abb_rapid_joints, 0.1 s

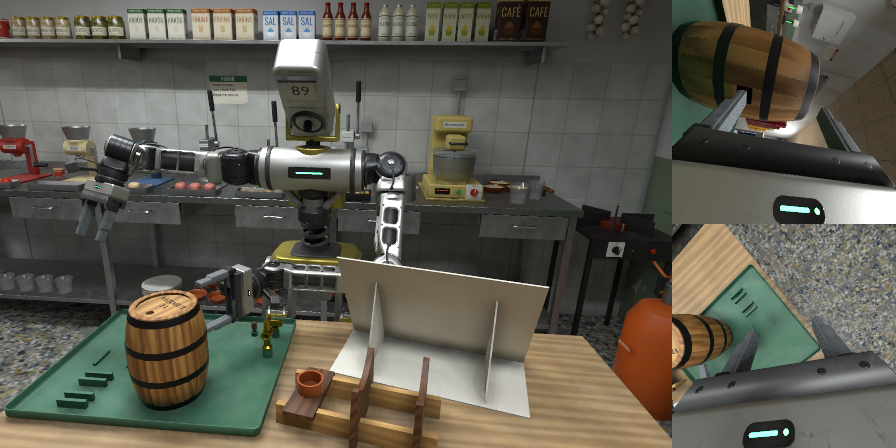R joints 84 99 -69 122 -103 84 50, 373 -473 1085, 42 -22 -88, -47 -88 0, 75. L joints 37 3 -82 91 -50 -52 -4, 459 -177 960, 85 -52 0, 0 0 100, 99. Torso joints 443. Base. Camera 1258 176 1403, -95 -8 -29, -9 100 2
T_ROB_R: MoveAbsJ [83.8,99.5,-69.1,121.6,-103.0,84.1,50.2], vmax, fine, tool0;
T_ROB_R: g_MoveTo 74.8;
T_ROB_L: MoveAbsJ [37.3,2.6,-82.3,90.9,-50.1,-51.5,-4.2], vmax, fine, tool0;
T_ROB_L: g_MoveTo 99.0;
Set_torso [442.6];
Set_base [0.0,0.0,0.0];

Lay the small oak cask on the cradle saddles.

T_ROB_L: MoveAbsJ [38.1,1.5,-81.9,88.3,-50.1,-50.0,-3.3], vmax, fine, tool0;
Set_base [-0.3,0.0,0.0];
